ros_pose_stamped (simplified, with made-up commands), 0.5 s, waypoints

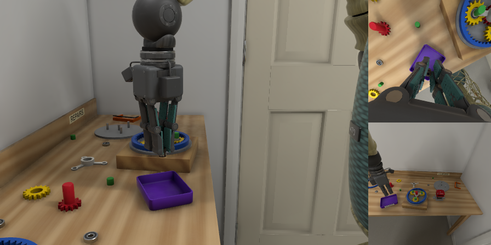R 567 86 106, 1 -1 -100, -64 -77 0, 13. Camera 392 642 295, 21 -94 -25, -98 -22 0
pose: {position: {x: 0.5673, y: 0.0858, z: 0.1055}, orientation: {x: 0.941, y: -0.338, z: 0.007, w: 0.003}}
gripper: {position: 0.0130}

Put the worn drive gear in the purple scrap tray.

pose: {position: {x: 0.5555, y: 0.0969, z: 0.0657}, orientation: {x: 0.946, y: -0.325, z: 0.001, w: 0.000}}
gripper: {position: 0.0002}
